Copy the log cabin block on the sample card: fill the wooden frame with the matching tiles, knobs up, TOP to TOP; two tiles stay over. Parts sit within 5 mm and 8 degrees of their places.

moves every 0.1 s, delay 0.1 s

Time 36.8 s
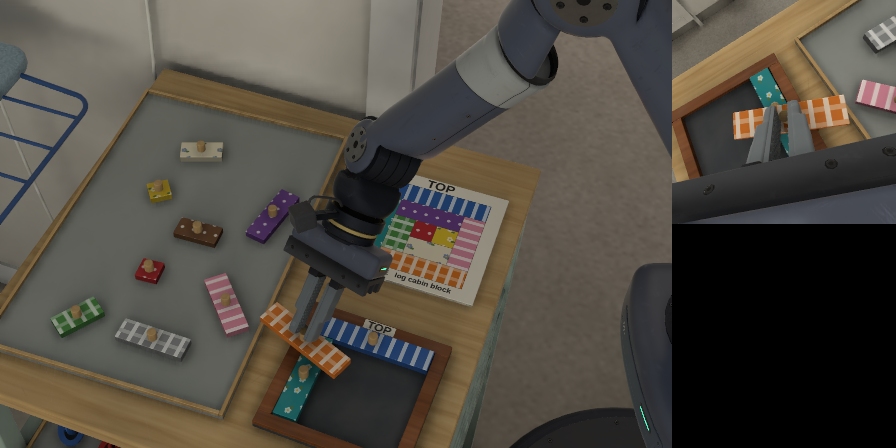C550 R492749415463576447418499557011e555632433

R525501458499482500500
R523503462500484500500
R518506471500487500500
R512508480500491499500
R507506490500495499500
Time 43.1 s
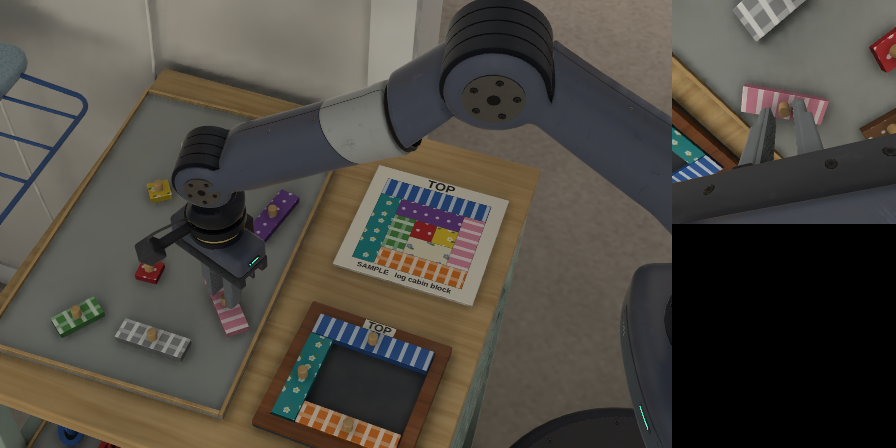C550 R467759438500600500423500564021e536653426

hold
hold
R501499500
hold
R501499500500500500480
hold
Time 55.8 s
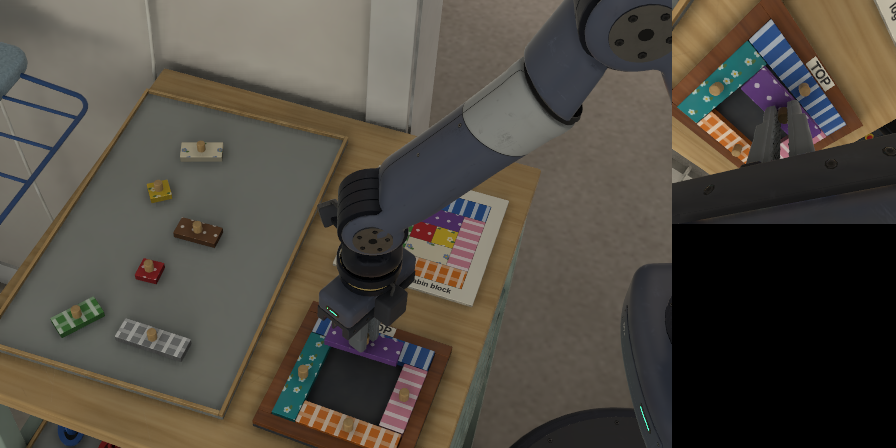C550 R510753417500600501570500571011e559626415

hold
R501499500500500500500
hold
hold
hold
hold
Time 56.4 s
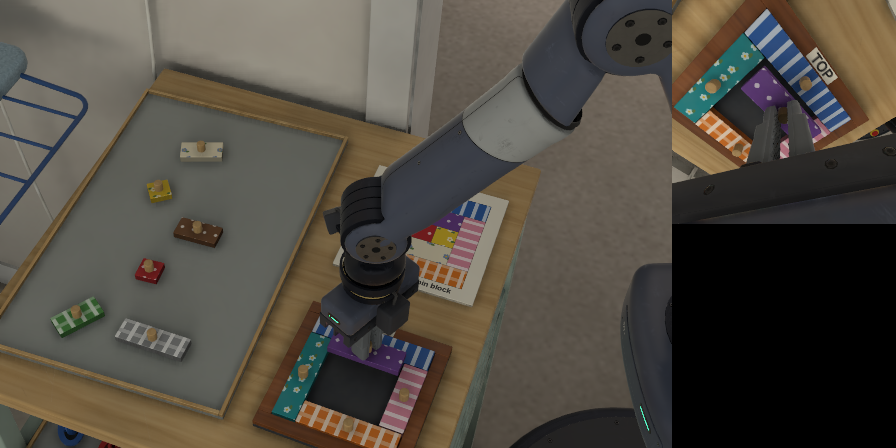C550 R510754416500600500572500570011e558626414

R501500501
R501500502
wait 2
R500500500
hold
R500501500500500498500
R500504499498500495500
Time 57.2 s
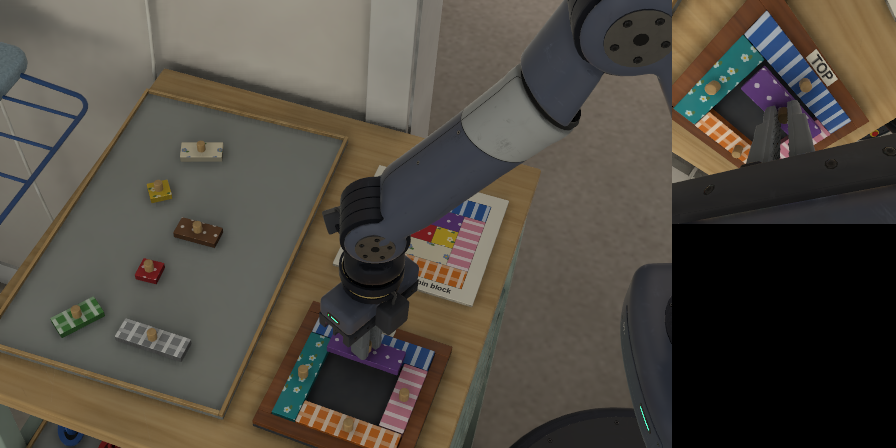C550 R510754416500600500572500570011e558626414

R499507499497500494500
R500508500498500495500
R501507501499500497500
R501506500
R500503500
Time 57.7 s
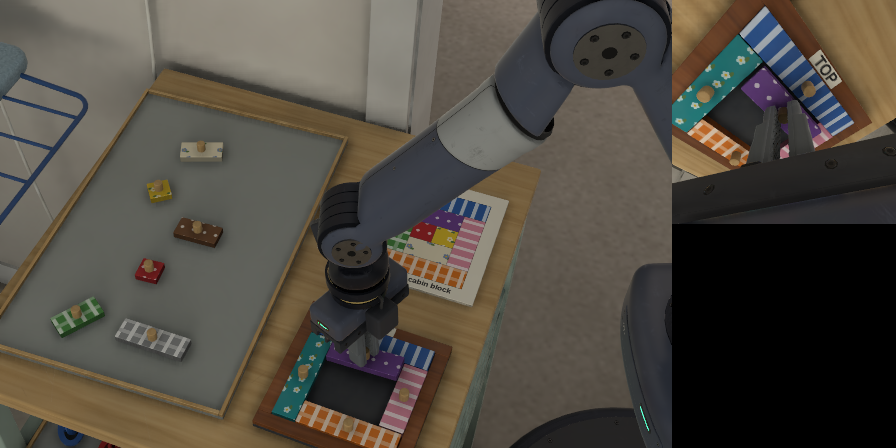C550 R510758416509600497572496570011e553630415

R498501501
R498501502501500502500
R500504501502500505500
R501504501502500507500
R501503502502500505500
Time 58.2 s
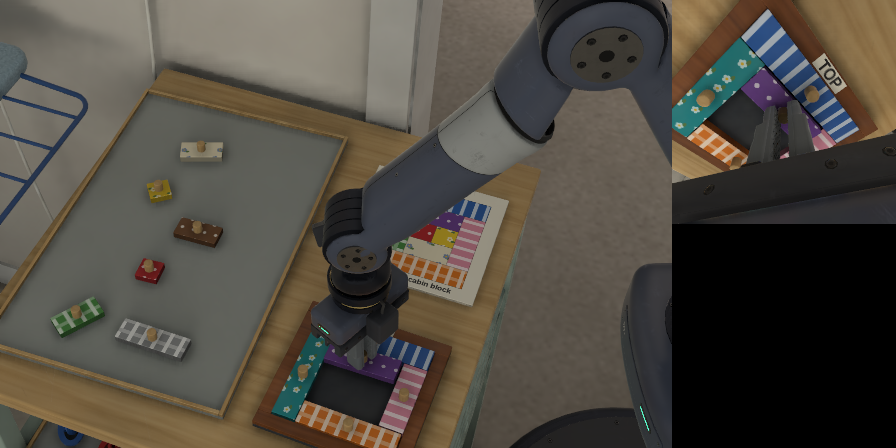C550 R509760416504600499572498570011e553631415

R502502503501500503500
hold
R501501500
R501500500
hold
hold
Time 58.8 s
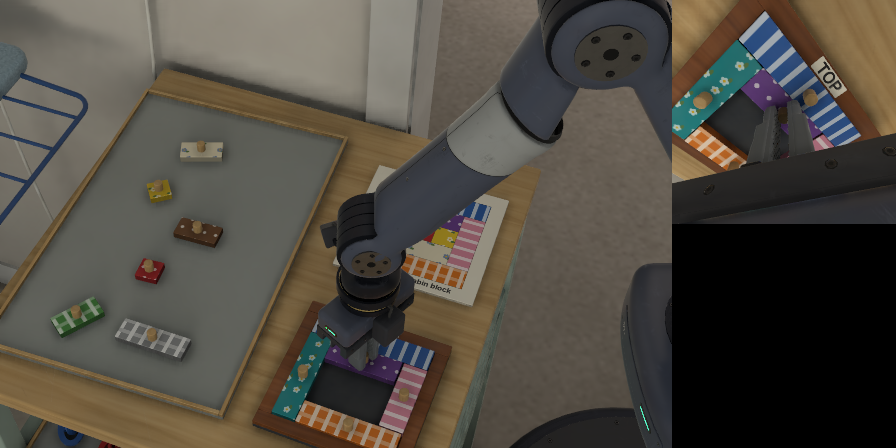C550 R509761417500600500572500570011e553630415

R501500500500500500510
R501500500500500500509
hold
hold
R500498501
R500489501
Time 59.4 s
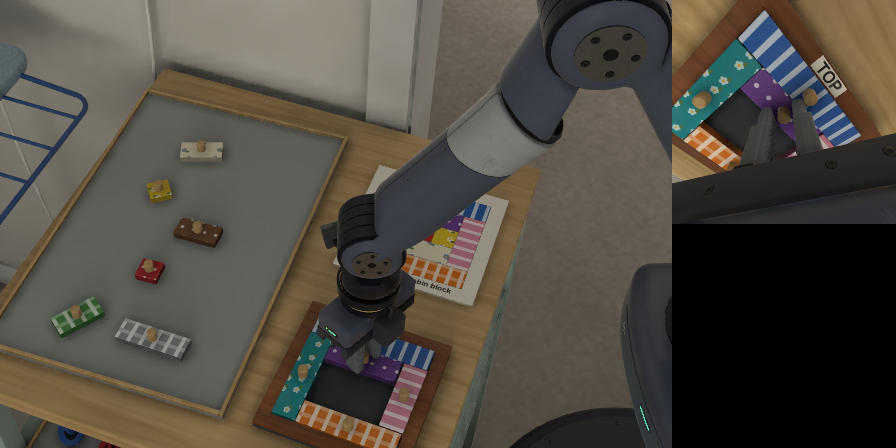C550 R510761417500600500572500570020e553630415

R499479501
R491476502501497501500
R479480504502493502500
R466489506503489504500
R457497508504487505500
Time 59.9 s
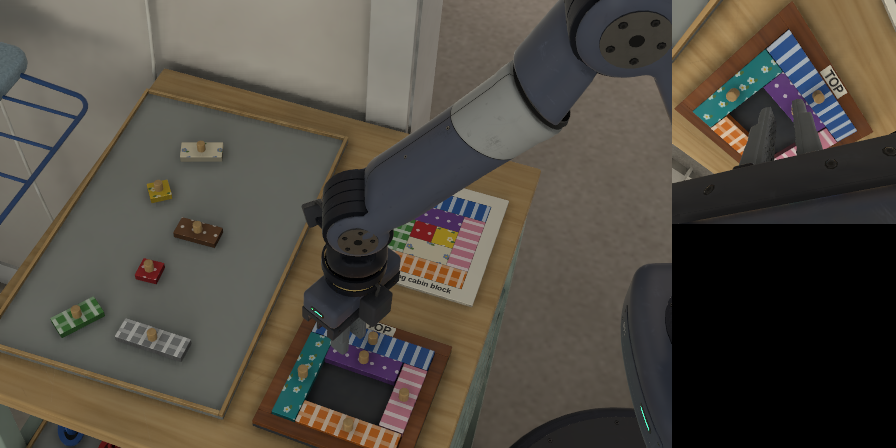C550 R503752418498600502567500575020e557627414

R450500509505485506500
R448499510504484507500
R446499510504483507500
R447499510504484508500
R447500510503484508500
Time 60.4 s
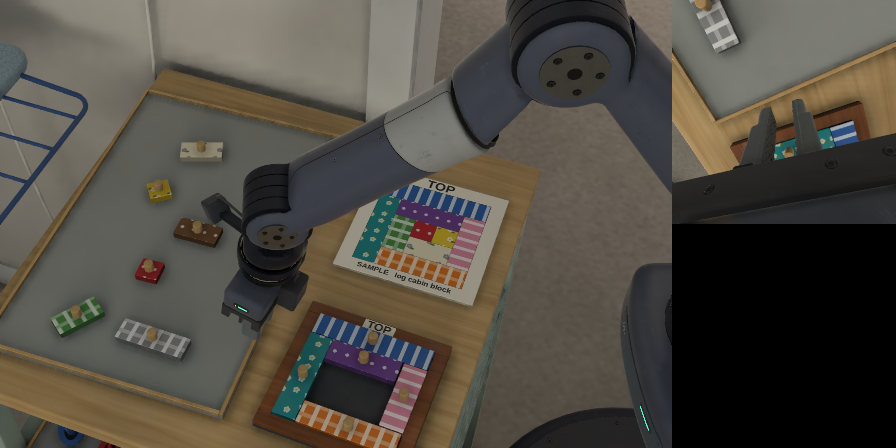C550 R475751423485599507542500591020e548636415

R447499510502484508500
R447499510502483508500
R447499510502483509500
R447500510501484509500
R447500510500484508500
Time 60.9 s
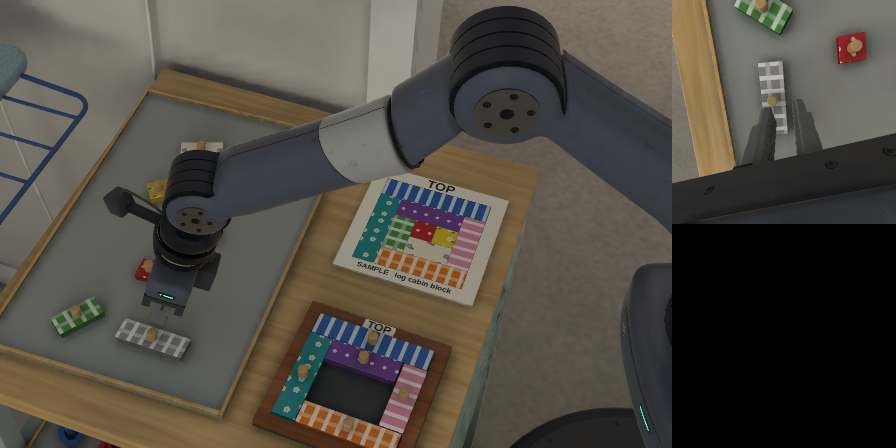C550 R446752429469595504512500599020e537651419

R450501510500484508500
R455502509500486508500
R465505506499489506500
R476506504499493504500
R488504503500496503500
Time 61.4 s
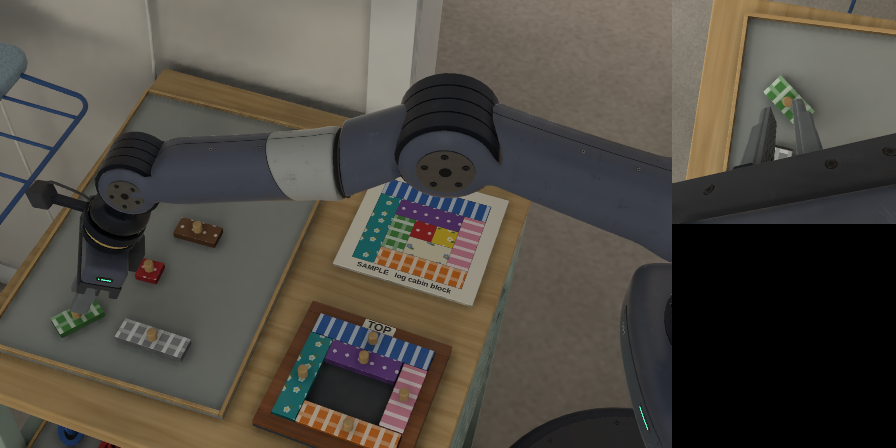C550 R422753434459591494487500599020e527675424

hold
R500499500
hold
hold
R501507500
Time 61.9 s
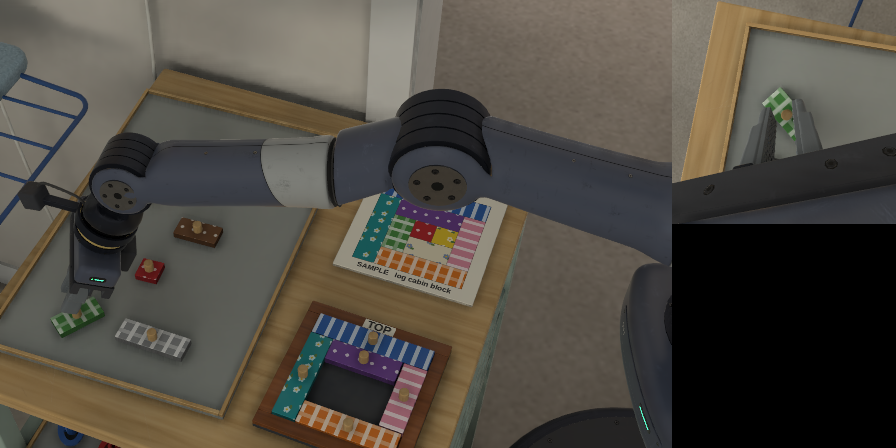C550 R420754434457590494485500599020e526680425

R501513500
R501515500
R501510500
R501506500
R501501500
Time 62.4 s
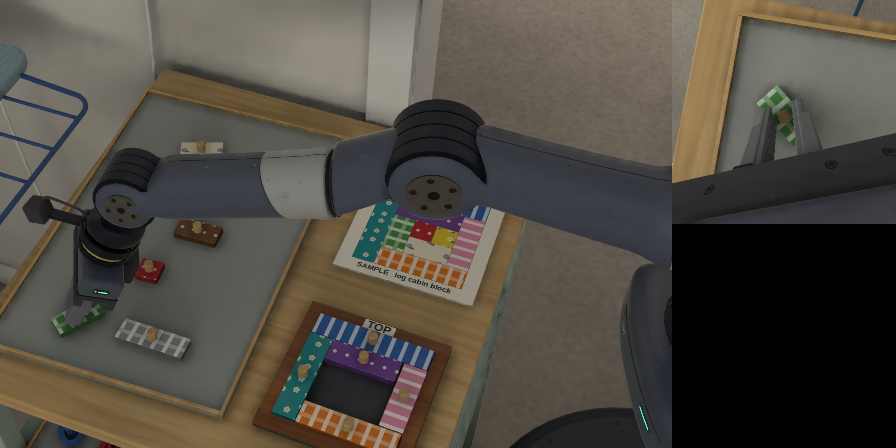C550 R420760434457590494485500599020e526684425

hold
hold
hold
R501499500500500500480
hold
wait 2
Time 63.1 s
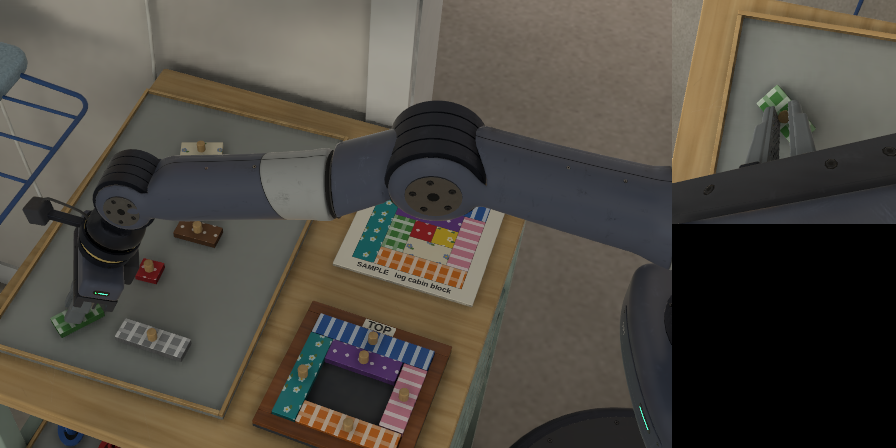C550 R420760434457590494485500599012e525684425

R501497500
R501487500
R503476500
R511474497500498500500
R522478493500496500500
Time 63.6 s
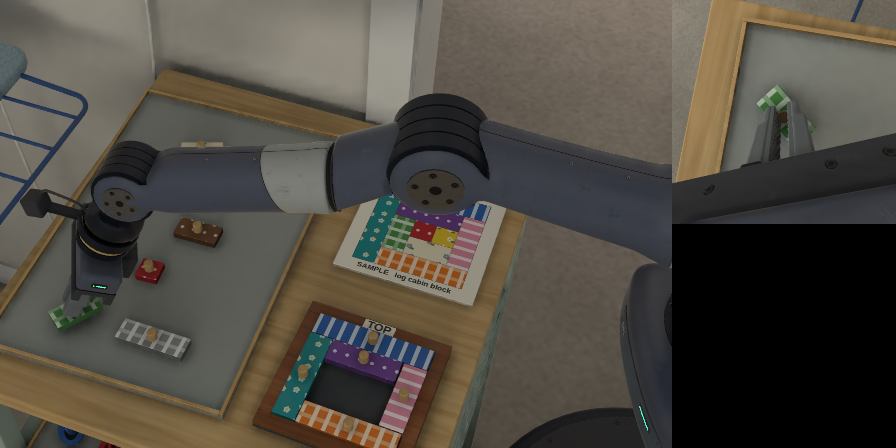C550 R420756434457590494485500599011e526680425

R535487489499493500500
R546495486500490499500
R552499485500489499500
R555500483500488499500
R556500484500488499500
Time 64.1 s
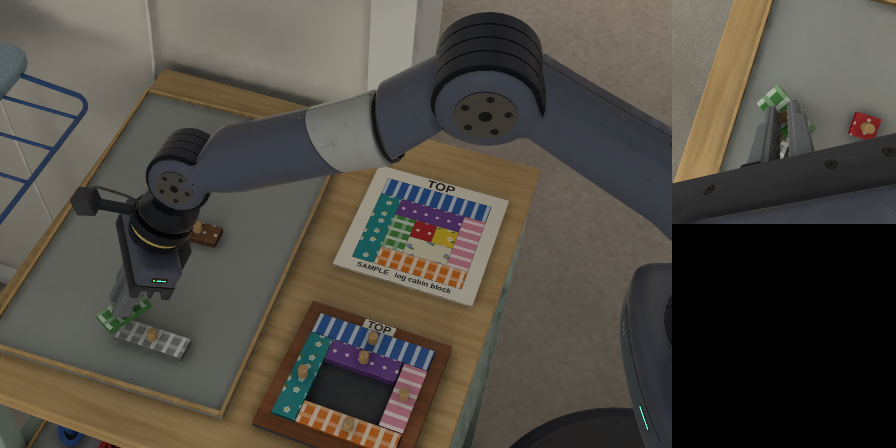C550 R439750427458590488471500596011e536654424

R557500483500488499500
R556500483500488499500
R556500483499488499500
R556500483499488499500
R555500483500488499500
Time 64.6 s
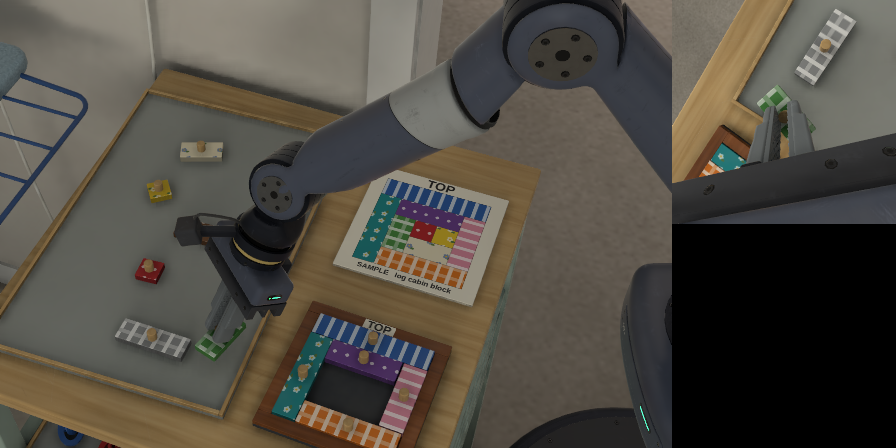C550 R469750418462590479451500587011e549636422

R551502484500489499500
R547504486500490500500
R537507489500492500500
R526508492500495499500
R514506496500497499500
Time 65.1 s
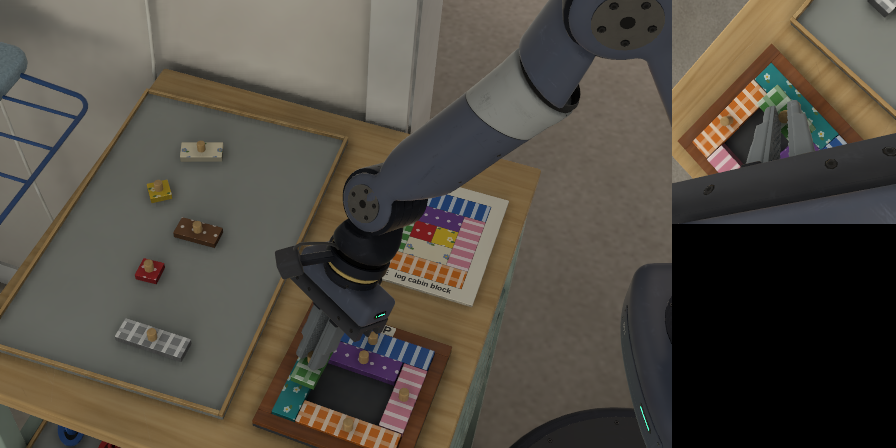C550 R495751409467590472435500576011e558627420

hold
hold
hold
R500503499494500502500
R500507498489500504500
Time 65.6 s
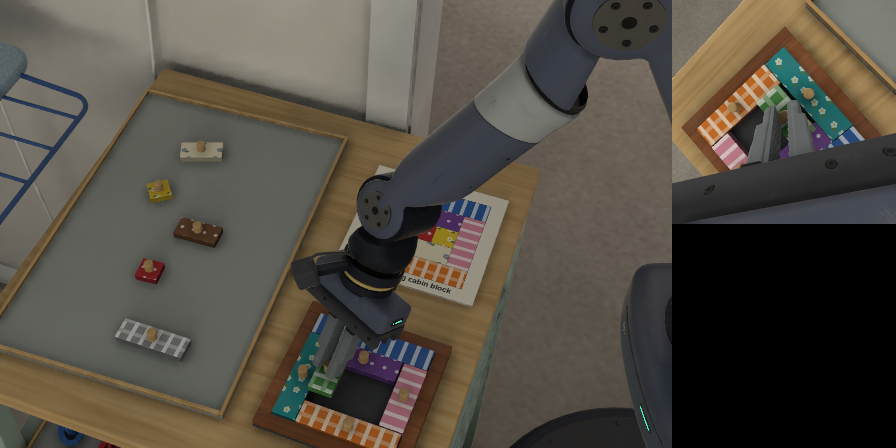C550 R498753408468590470433501574011e558627419

R500508500490500504500
R500507501494500503500
R500506500497500501500
R501504500
R502502502
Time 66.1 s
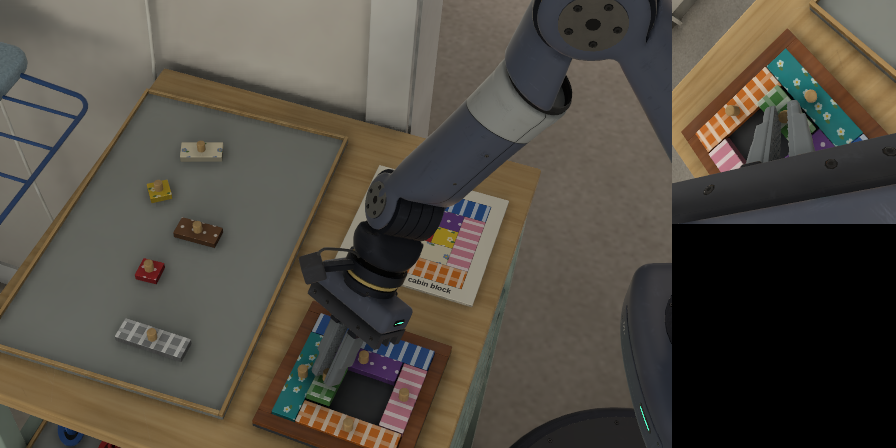C550 R498757408464584459433507574011e554631424

R502501504
R501502502505500498500
R500504500510500497500
R499504500510500497500
R498503501506500498500
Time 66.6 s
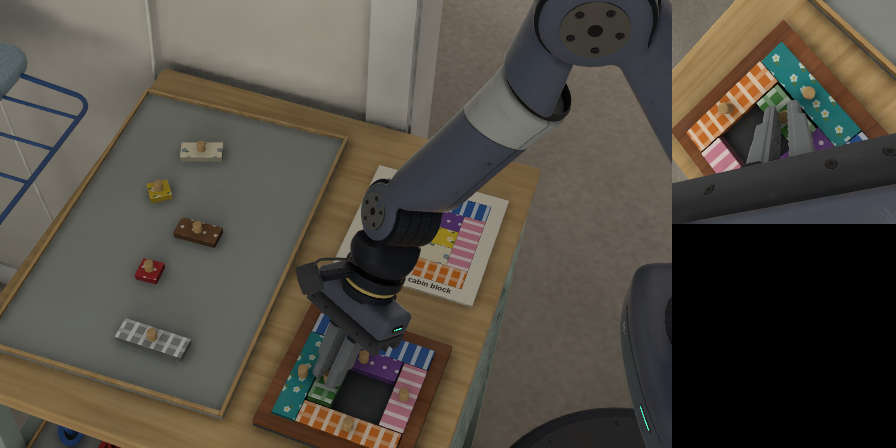C550 R498759408466588467433502574011e553631422

R498501501503500499500
R500501500
hold
hold
hold
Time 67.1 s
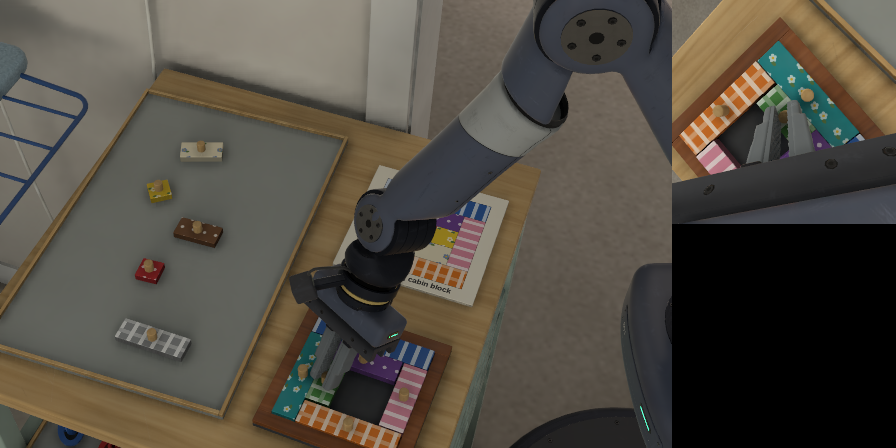C550 R497760409468590471433500574011e553631420

R500500500500500500510
R500500500500500500509
hold
hold
R501494500
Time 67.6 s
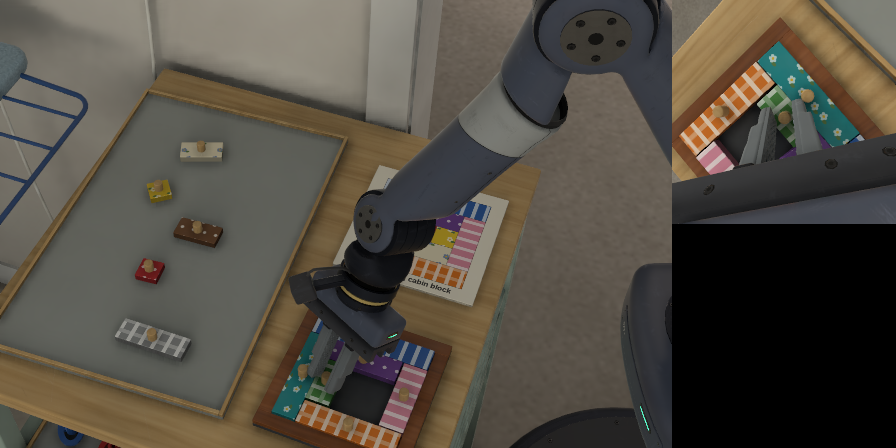C550 R497760408468590471433500574020e553631420

R501483500
R499478506500501500500
R494482515500504499500
R488489527501508499500
R482495538501511499500
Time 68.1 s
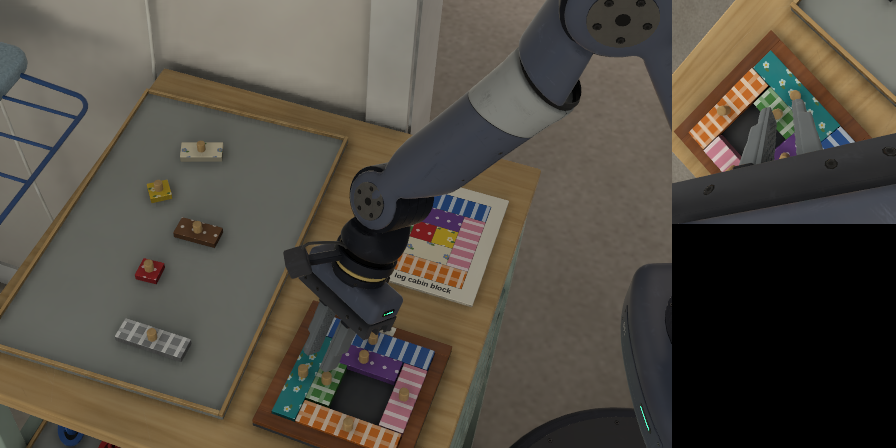C550 R495752413468590472436501577020e557627421

R479499546501514498500
R478500550502515498500
R477499551502515498500
R477499552502516498500
R477500552501516497500
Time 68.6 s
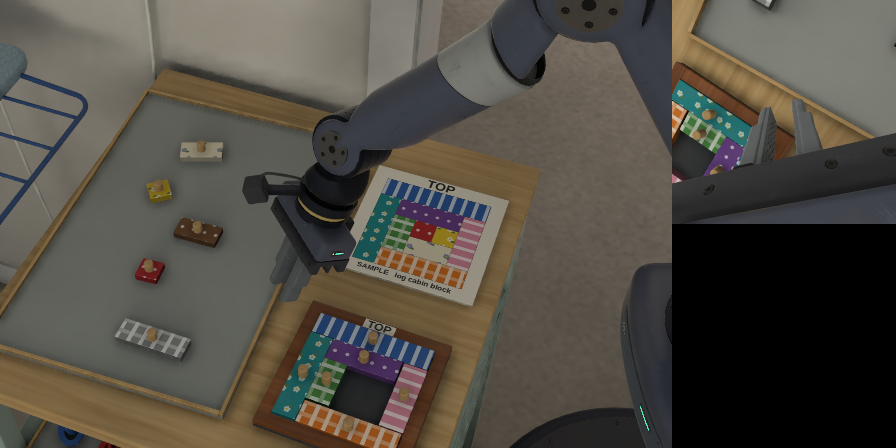C550 R484752439465592484459501591020e555631430

R477499551501515497500
R477499551501515498500
R477499551501515498500
R477500551501515498500
R477500550501515498500
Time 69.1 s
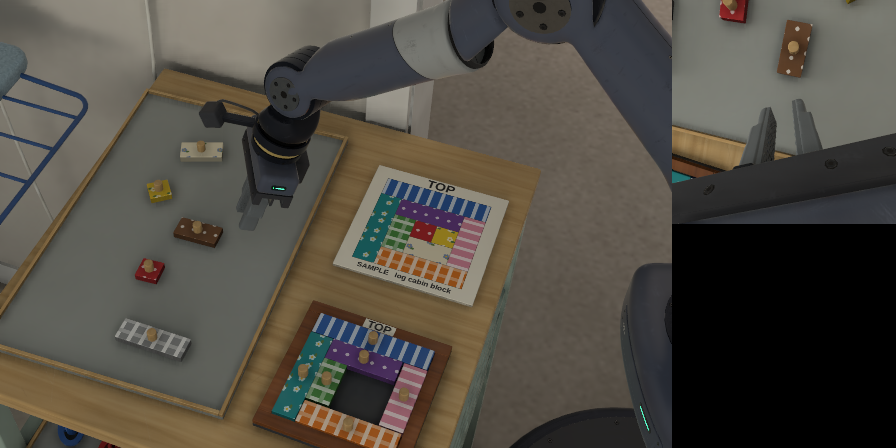C550 R471752467467594494486501599020e549641441

R477499551501516497500
R477499551501516497500
R478500550501515498500
R479502547500514498500
R482503538500511498500
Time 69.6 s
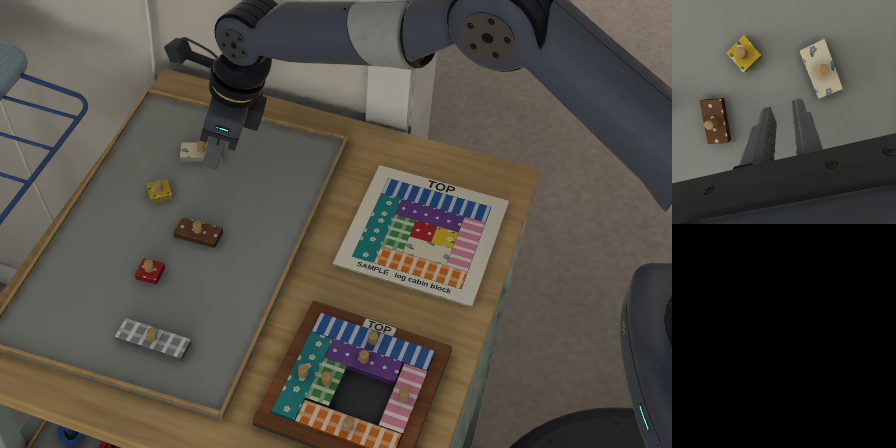C550 R459752494473596504515501599020e542659452

R487505529500509499500
R492504517501505500500
R497501508501502501500
hold
hold
